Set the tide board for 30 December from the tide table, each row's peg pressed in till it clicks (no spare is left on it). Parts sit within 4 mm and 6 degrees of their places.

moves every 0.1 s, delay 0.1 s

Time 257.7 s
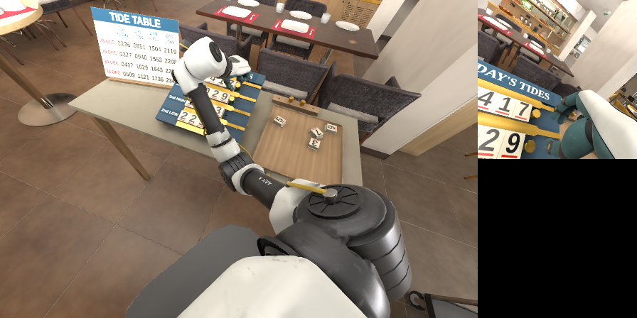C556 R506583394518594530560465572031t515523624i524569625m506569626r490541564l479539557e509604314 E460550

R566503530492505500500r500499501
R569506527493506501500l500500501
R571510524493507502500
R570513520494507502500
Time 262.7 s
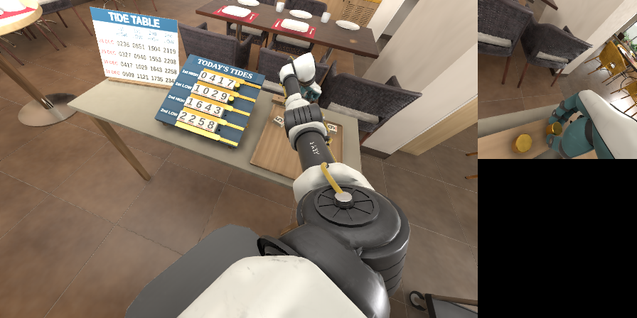C556 R590621425500600499591500541014t515530625i524559626m506560626r490540564l479539558e550575335 E460550

R498481496501500500500r500500497l501501497
R495474496t501517495i498491497
R487468495501499499500t502519494i498490497m500490496r500500497
R477466493501498499500t502521493i498489496m500489495r500500497l500500498
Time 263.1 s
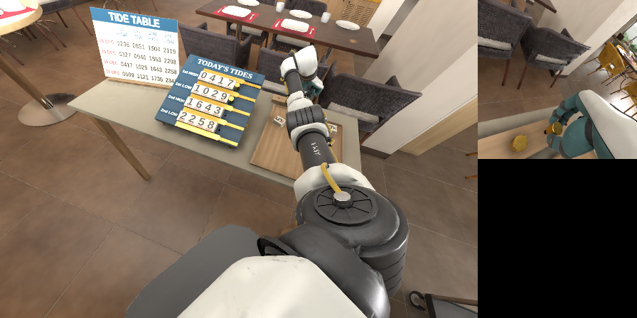C556 R589614425500600500591500541014t515531624i524559626m506560626r490540561l479540555e551575334 E460550

R464465491502498498500t502524492i498488496m500488495l500500498
R454465489503497497500r500501497
R445464487503497496500l500501498
R442462486503497496500m499487494
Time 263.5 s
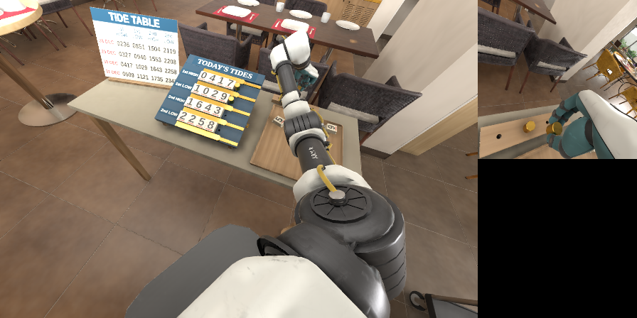C556 R574600422504600504589495545013t515531624i524559626m506560626r491541558l479540552e551580333 E460550

R440461486504497497500
R440461486504496497500r499501499l500501499
R439463486504496497500
R438467486504497496500
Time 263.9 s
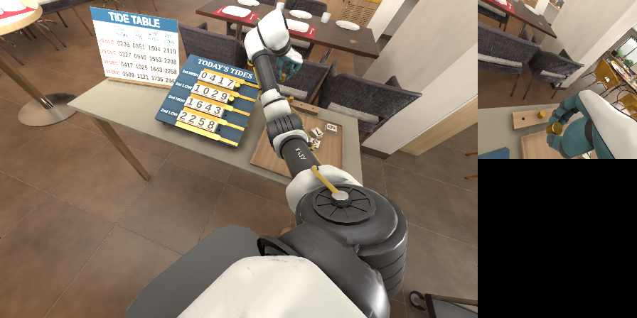C556 R550586417509599509587488548013t515531625i524559626m506560626r490541556l479541551e539583333 E460550

R437476485504497496500r500502499
R434486485504497496500
R434497485504496496500
R432505485505496497500
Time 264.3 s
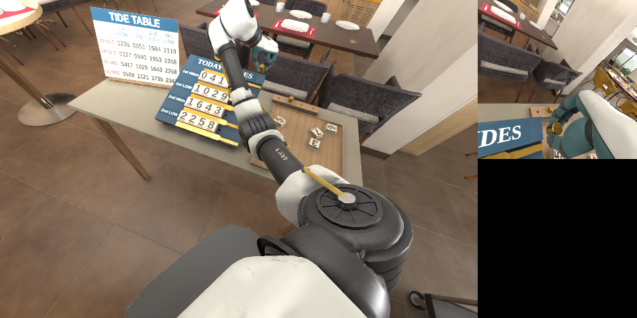C556 R525578412514598515584480551013t515531625i524559626m506560626r490543555l478542550e519583332 E460550

R432510485505496497500
R433512485505497497500
R438512485505497497500
R447511487504497497500
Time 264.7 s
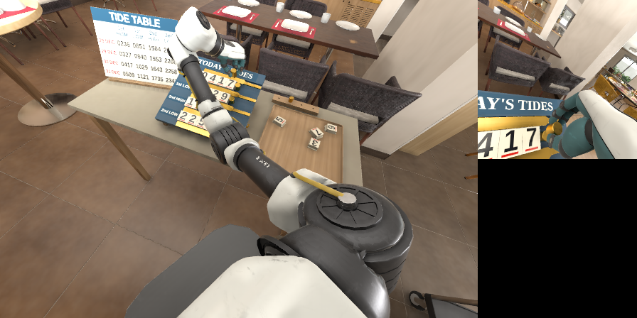C556 R498582407518596523580472553013t515531625i524559626m506560626r490543555l478542550e500586323 E460550

R463508490503497498500
R476505493502498499500
R489501496
R496499498
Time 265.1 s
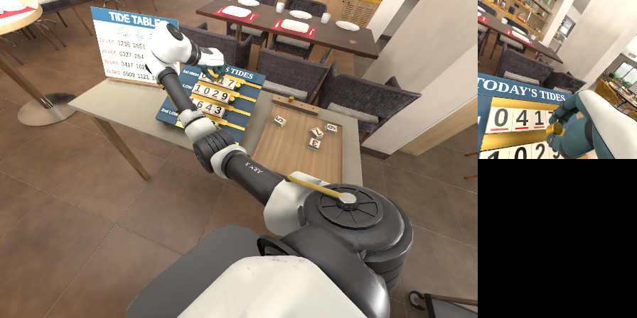C556 R484586404520594527577468555013t515531625i524559626m506560626r490543555l478542550e491587317 E460550

hold
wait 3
R500498499
R501499500
hold
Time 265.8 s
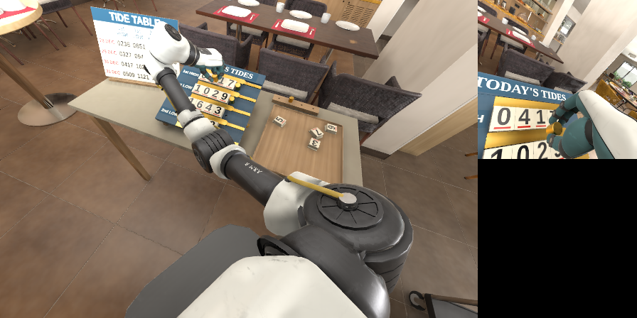C556 R483586404520594527577468555013t515531625i524559626m506560626r490543555l478542550e490587317 E460550

hold
hold
hold
B495497503
B486493509
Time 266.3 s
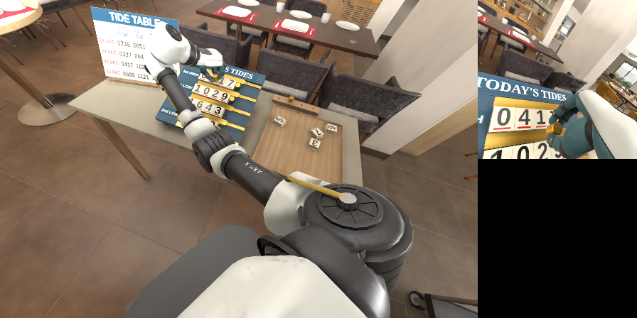C556 R484586405520594527577468555013t515531625i524559626m506560626r490543555l478542550e490587317 E460550

B477487517
B469482522
B462478527
B456475531
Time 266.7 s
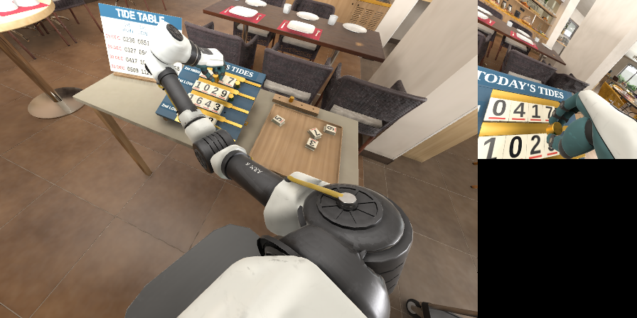C556 R484586404520594527577468555013t515531625i524559626m506560626r490543555l478542550e490587318 E460550

B453473533
B452472534
B452472534
B455474532
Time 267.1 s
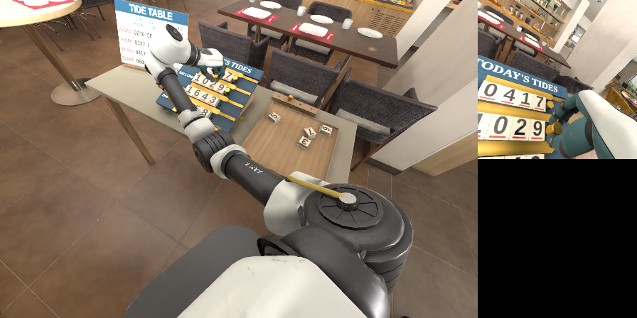C556 R484586405520594527577468555013t515531625i524559626m506560626r490543555l478542550e489587318 E460550

B459477529
B465480525
B473485519
B481490513
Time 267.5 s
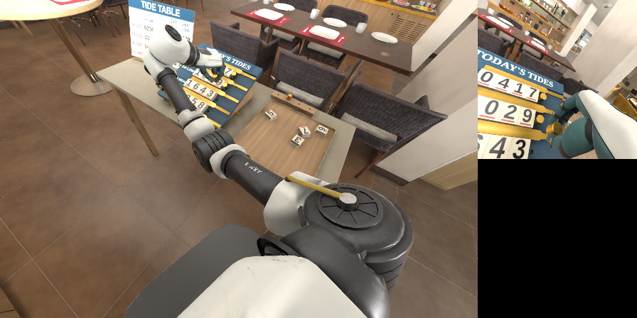C556 R483586405520594527577468555013t515531625i524559626m506560626r490543555l478542550e488587318 E460550

B490495507
hold
hold
hold
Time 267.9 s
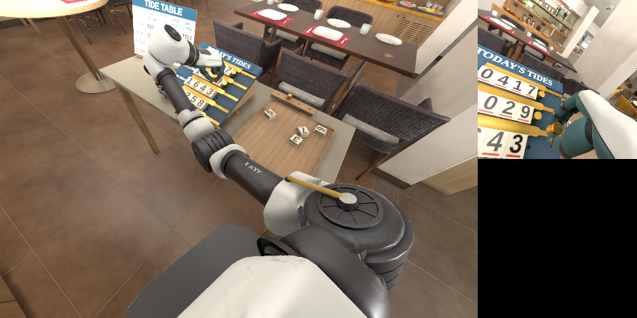C556 R483586405520594527577468555013t515531625i524559626m506560626r490543555l478542550e489587317 E460550

Rt501523492i497487495m500488495
hold
hold
hold
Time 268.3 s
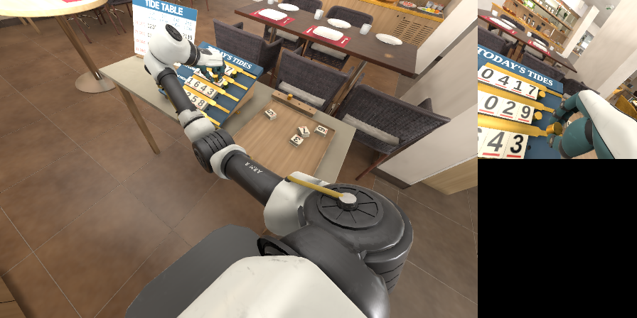C556 R484586405520594527577468555013t514531624i524559626m506560626r490543555l478542550e490587317 E460550

hold
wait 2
R500498498
R500502499
R500507499
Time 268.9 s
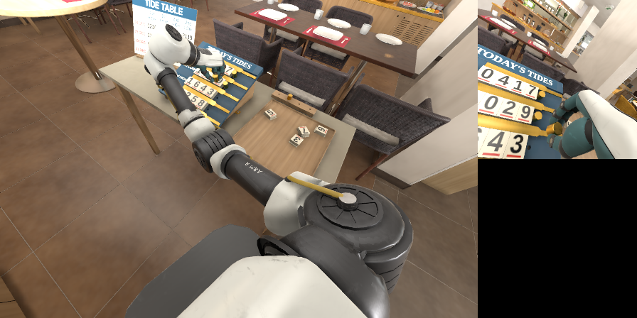C556 R484586405520594527577468555013t514531624i523559626m506560626r490543555l478542550e490587317 E460550

R499515500500500499500
R499521500
R498527500500500499500
R498528500500500498500
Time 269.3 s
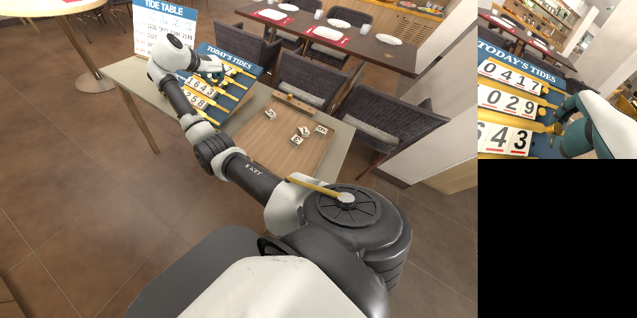C556 R483593405520594527577468555013t514531624i523559626m506560626r490543555l478542550e491589316 E460550

R499525501
R500520501
R501513501501499500500t502520493i498489496m499489495
R500509501t502517495i499491497m499491496
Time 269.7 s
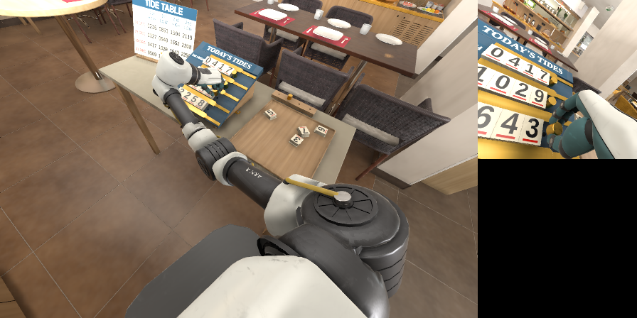C556 R483603406522594527577466555013t514531624i523559626m506560626r490543555l478542550e492593314 E460550

R500505501
R499502501t502519494i498490496m500489495
R500503500t503521493i497489496m500488495
R501505500t503524491i497488495m500488494
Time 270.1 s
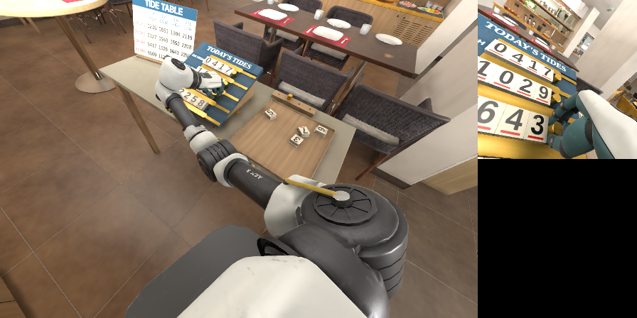C556 R483607407522594528576466555013t514531625i524559626m506560626r490543555l478542550e493594314 E460550

R502506500
R502505500
R501504499
hold
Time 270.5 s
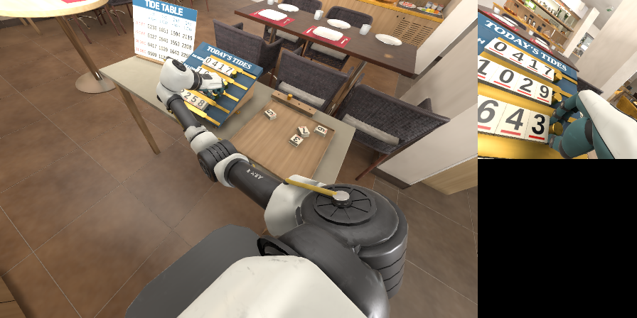C556 R483608408522593528576465555013t514531624i523559625m506560625r490543555l478542550e493594314 E460550

hold
R501506500t505531487i497484494m499484493
R502511501t505533486i497483493m499483492
R503514502t505533485
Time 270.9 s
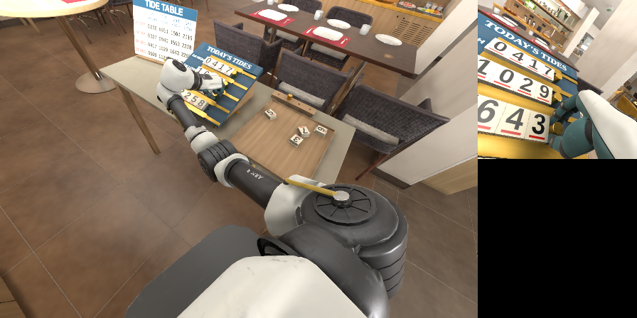C556 R483608408522593528576465555013t514531624i523559625m506560625r490543555l478542550e493594314 E460550

R503515502
R503513501
R503514501
R503515501
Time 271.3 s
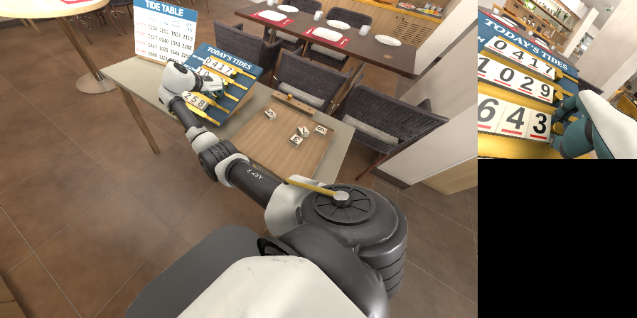C556 R484609409522593529576465555013t514532624i523559625m507560625r490543555l478542550e494594315 E460550

R503516501
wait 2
R501507500t502517494i499491497m499491496
R500500499t500500501i500499500m500499500
R500498499t500498500i500502500m500502500
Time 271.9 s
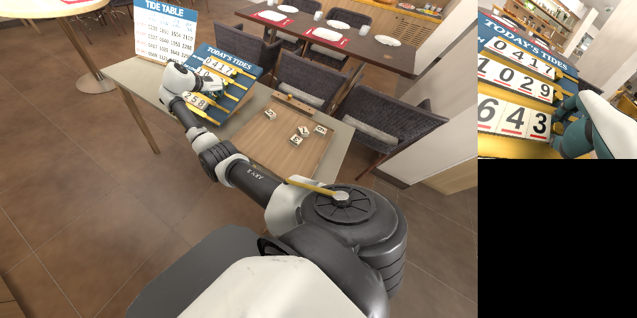C556 R484609409522593529576465555013t514532624i523559625m506560625r490543555l478542550e494595315 E460550

R500496498t500496500i499504500m500504500
R499493496t501492500i500511500m500510500r500499502l500499501
R498488495t502491500i500513500m500510500r500498506l500499503
R496478492t502492500i500513500m500506500r500498504l501498506
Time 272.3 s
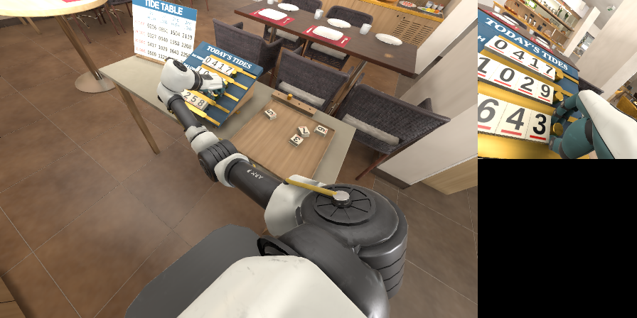C556 R484608407522594528576466555020t514528624i523562625m506565625r490543556l478541551e493594313 E460550

R494470490t502494500i500506500m500501500r500497504l500500504
R496465489500501500500t501500500i500499500r500499505l500499503
R502465489t500503500l500500502
R516472492498503501500
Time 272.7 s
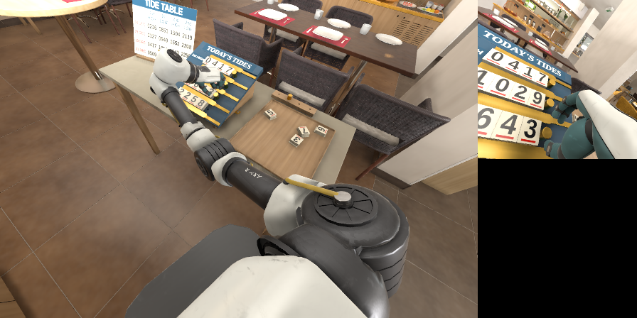C556 R482598405522594528576466555037t515520624i523573625m506570625r490540562l478540556e491592314 E460550

R531481496497504502500r500500502l500500502
R549493500497506503500
R562501502497507503500l500500502
R568505503496507503500
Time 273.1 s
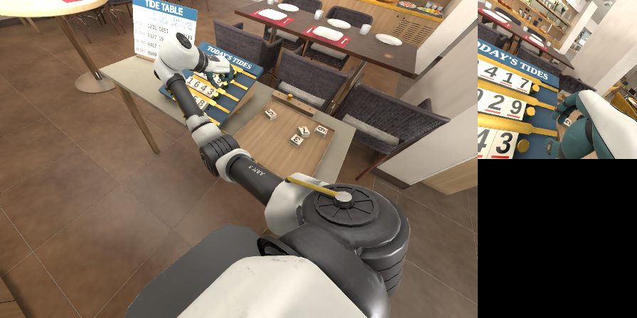C556 R493591403521595524580470552032t515523624i523570625m506570625r490540565l478540558e496592317 E460550

R569506503496507503500l501500501
R569507503496507504500
R569507503496507504500
R569508503496507504500
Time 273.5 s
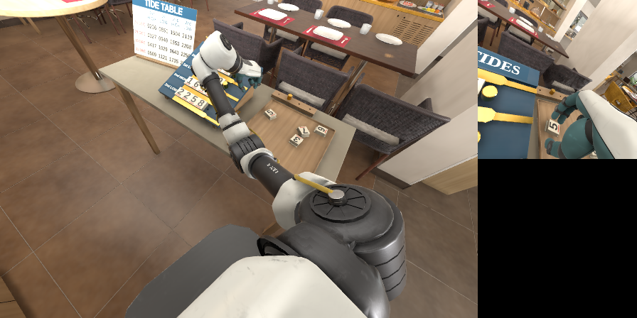C556 R521594404518597517586477545032t515523624i523570625m506570625r490540566l479540559e517597323 E460550

R569509503497507503500
R570509503497507503500
R570509504497507504500
R569510504497507504500
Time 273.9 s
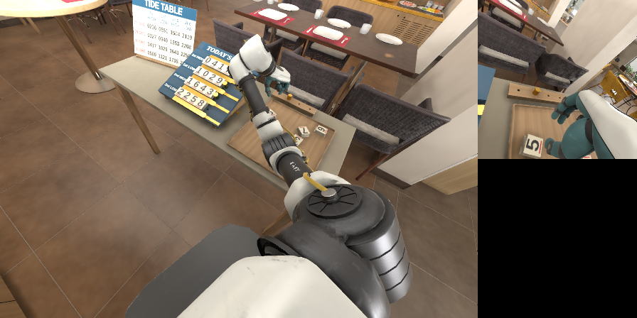C556 R549598406514599510591483538032t515523624i523570625m506570625r490540566l479540559e542595325 E460550

R569511503497507504500
R567511503497507504500
R567511503497507504500
R566510504498507505500
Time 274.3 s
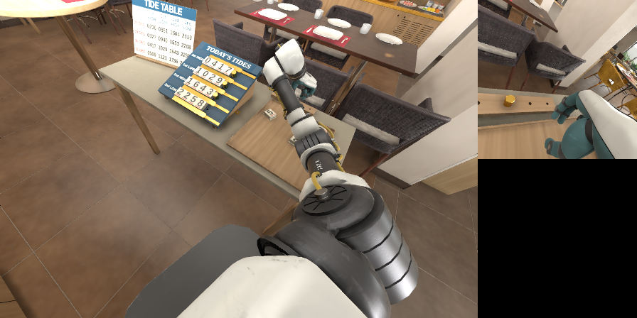C556 R576604408509600504595491529032t515523624i523570625m506570625r490540566l479540559e565587324 E460550

R565510504499507505500
R558509501499506504500
R548509499499505503500
R533506498
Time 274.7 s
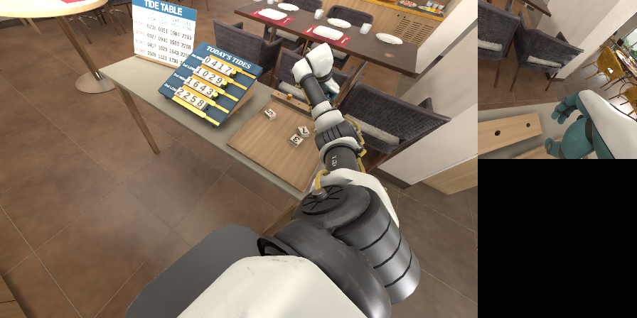C556 R602609409502600501598498520032t515523624i523570625m506570625r490540566l479540559e575578323 E460550

R519504498500502500500
R508502497500501500500
hold
hold
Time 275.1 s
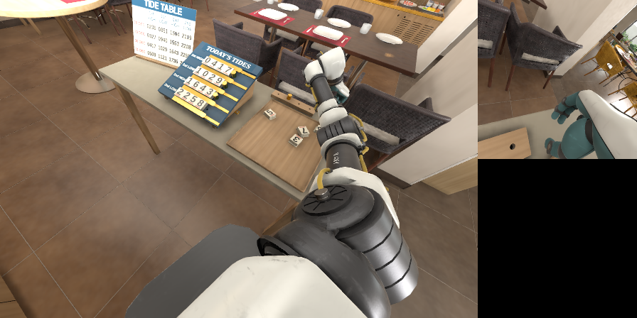C556 R612611410500600500599500517032t515523624i523570625m506570625r490540566l479540559e574576325 E460550

hold
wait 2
R499498497
R498498496
hold
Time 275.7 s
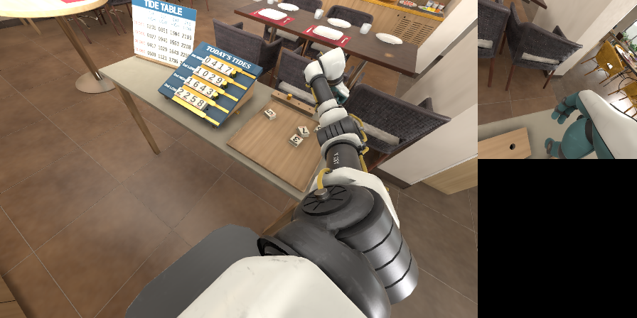C556 R612611409500600500599500517032t515523624i523570625m506570625r490540566l479540559e574576325 E460550

hold
hold
R494496502500495500500
R486495508500488500500
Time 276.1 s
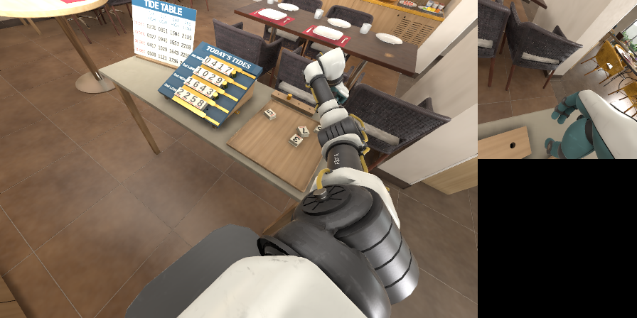C556 R611611409500600500599500517032t515523624i523570625m506570625r490540566l479540559e575576324 E460550

R472494517500477501500
R460493526500467501500
R450494533500459501500
R445497537500455501500
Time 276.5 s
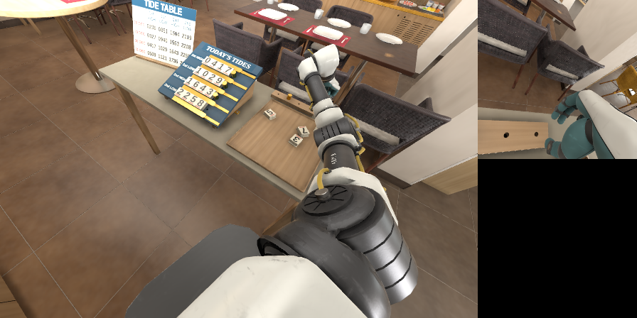C556 R599610418499600499586501551032t515523624i523570625m506570625r490540566l479540559e572577325 E460550

R446500536501456500500
R453501531502461499500
R467501522502472499500
R479500513501483500500
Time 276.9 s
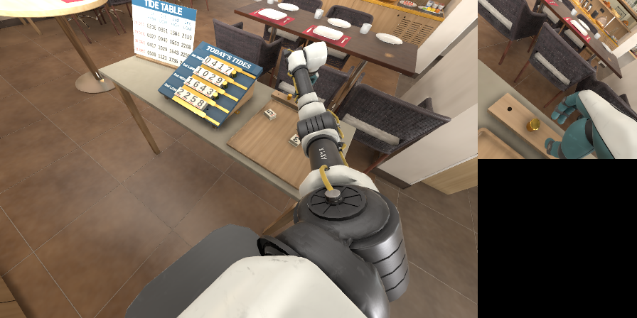C556 R579610432500600499545501589032t515523624i523570625m506570625r490540566l479540559e561578330 E460550

R490499505501492500500
hold
hold
R500498497
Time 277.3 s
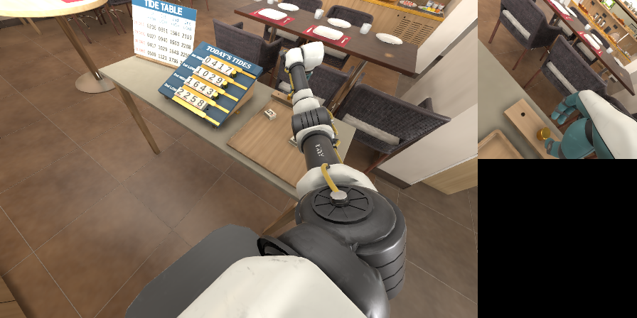C556 R575611435500600500535500594032t515523624i523570625m506570625r490540566l479540559e556576333 E460550

hold
R499500497
R500503496
R500507496
R500512497
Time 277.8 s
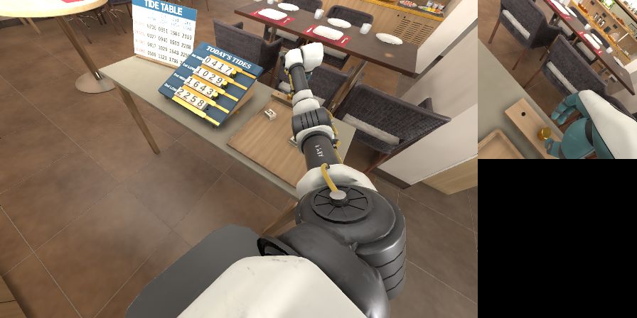C556 R575612435500600500535500594032t515523624i523570625m506570625r490540566l479540559e556577333 E460550

R499515497
R499516497
R500512497
R500508497
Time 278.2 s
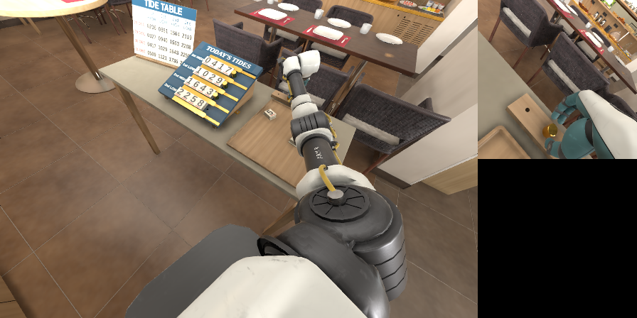C556 R575618435500600500535500594032t515523624i523570625m506570625r490540566l479540559e556579332 E460550

R500504497
hold
R499498497
hold
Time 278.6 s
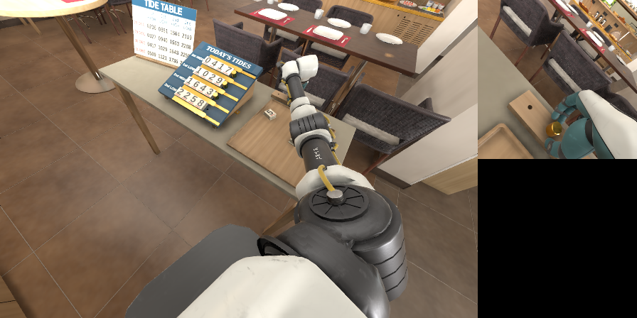C556 R575621435500600500535500594032t515523624i523570625m506570625r490540566l479540559e556580332 E460550

hold
R500498497t500504500i500496500m500495499
R500499497m500495499
Ri500496500m500495500
Rt500503500i500496500m500496500
R500497497t499503500i500496500m500496500
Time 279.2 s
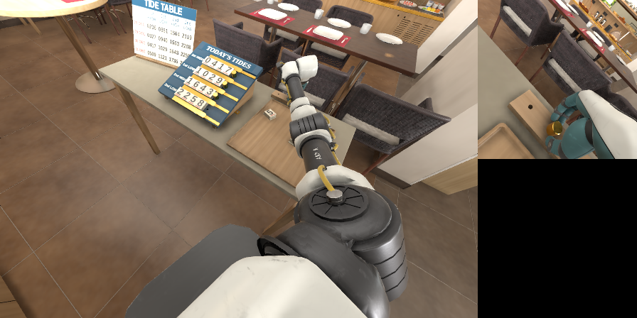C556 R575621435500600500535500594024t516527624i523567625m506565625r490540566l479540559e556580331 E460550

R500496497i500496500m500495500
Rt500503500i500496500m500495500
Rt500503500i500496500m500501500
Rt500499500i500495500
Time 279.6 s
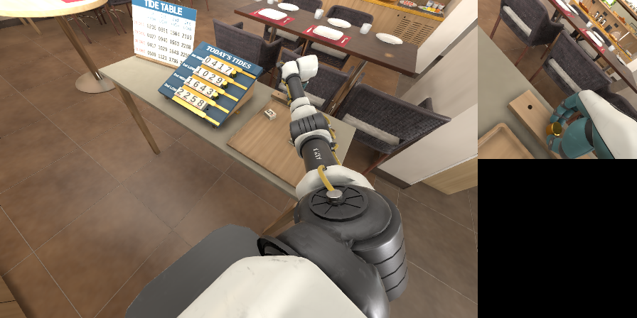C556 R575621435500600500535500594018t515529624i523562625m506561626r490540566l479540559e556580331 E460550

R499497498t500504499i500498499m500497498
R499493498t501512497i499495498m500492498r500501498l500500498
R499489497t502514497m500492498r500500497
R498481496t501511497m500494499l501500497
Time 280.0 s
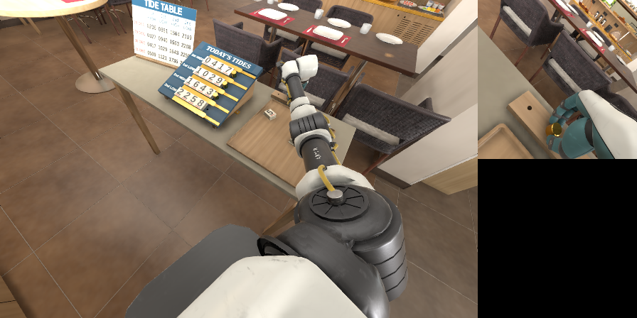C556 R575621435500600500535500594016t515530624i524561625m506561625r490540565l479540559e555579332 E460550

R495475496t501513496i499495498m499493497r500500497
R488471493501502500500t501515495i499493497m499492496r500500497l501500498
R479470489502504500500t501516495m499491496l500500498
R465473483503506500500t501518494i499491497m500491496r500500497l500500498
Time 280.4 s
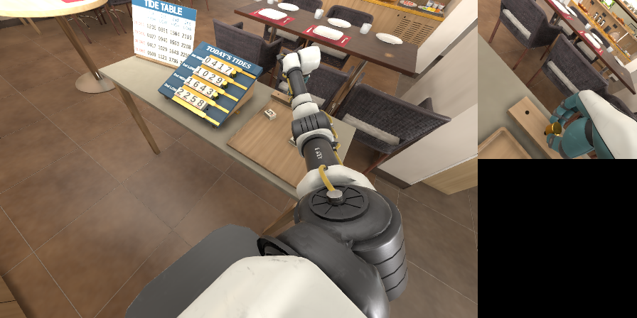C556 R573612434500600501536499593014t515531624i523561625m506560625r490540562l479540556e557579331 E460550

R454476478504507499500t502520493m500490495l500500498
R444477474505508499500t502521493i498491497m500489495r500501497l500501498
R440475472506509499500l500501498
R439473471506509499500l500501498
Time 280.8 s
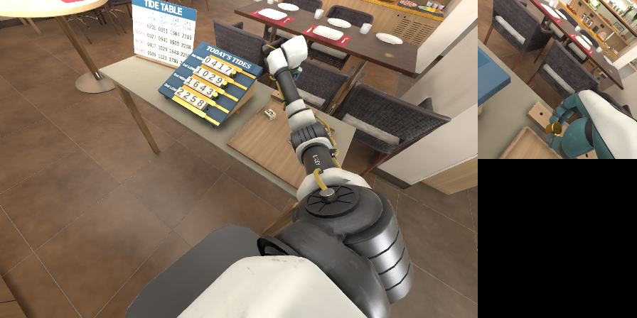C556 R556603427502600506545493589014t516531624i524560625m507560625r491540559l479540553e557586327 E460550

R438473471506510499500r499501498
R437474471505510499500
R436478471505510499500
R435485471505511499500
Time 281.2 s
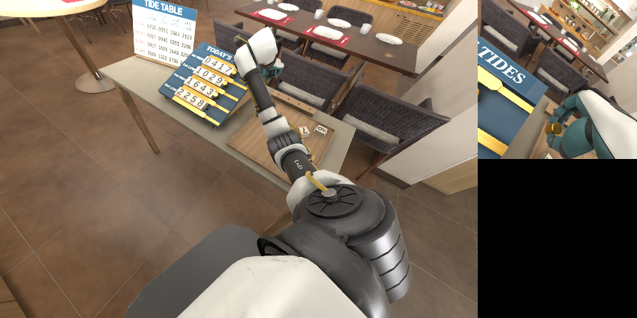C556 R532593416505599515556485581014t516531624i523560625m507560625r490541556l479541552e539594327 E460550

R435493471505511498500t501521493r500502499l500501499
R435503471505511498500
R436512471505510498500
R437519471505510497500
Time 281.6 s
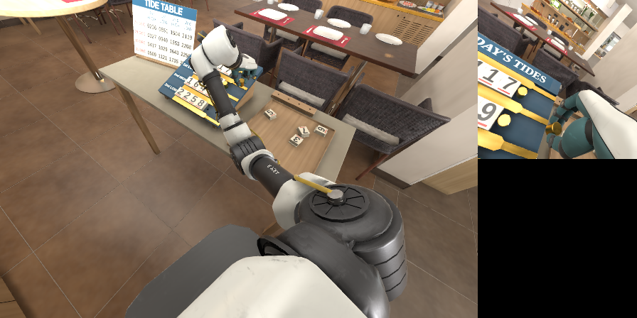C556 R506590405510597521567478570014t516531624i523560625m507560625r490543556l478542551e511598320 E460550

R439523472505510497500
R446525475505508497500
R456524479504506498500
R470520485503504498500
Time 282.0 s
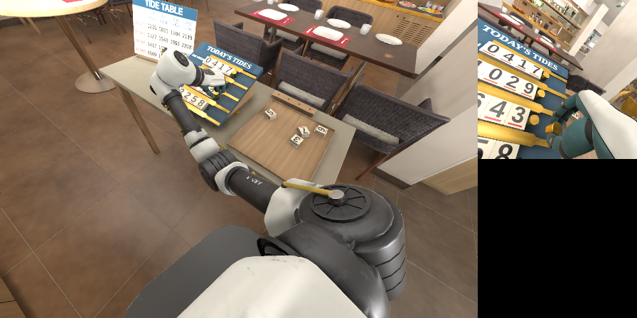C556 R482600395517595526575470559014t516531624i523560625m507560625r490543555l478542551e492599308 E460550

R481513490502503499500
R492506495
hold
R500498499
